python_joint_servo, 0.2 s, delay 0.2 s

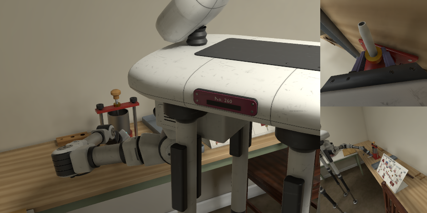R joints -31 78 103 98 94 35 136, 746 -321 52, 15 -69 -71, 41 70 -59, 45. Torso joints 667. Base. Camera -330 824 894, 56 -74 -38, -81 -59 -5
arm.servo_j([-0.538, 1.368, 1.795, 1.714, 1.646, 0.616, 2.376])
arm.gripper.move(0.045)
torso.move(0.667)
base.move(0.000, 0.000, 0.000)

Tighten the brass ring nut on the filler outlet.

arm.servo_j([-0.399, 1.549, 1.872, 1.773, 1.947, 0.782, 2.047])
arm.gripper.move(0.033)
